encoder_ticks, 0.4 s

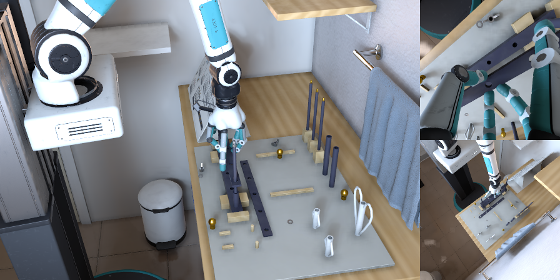R joints -11 42 125 4 14 14, 450 83 869, 0 1 -100, 100 -10 0, 22, tips 0 -20 146, 96 -31 142, 12 14 146, -12 14 146, -89 -29 145. Torso joints 801. Camera 199 -989 1635, 15 82 -55, 97 -22 -6
1918,2522,3467,2089,2202,2202,22,0,-20,146,96,-31,142,12,14,146,-12,14,146,-89,-29,145,801

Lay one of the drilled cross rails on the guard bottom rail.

1918,2588,3441,2106,2160,2185,7,0,11,123,96,-31,142,12,-8,135,-14,-7,136,-90,-29,145,801
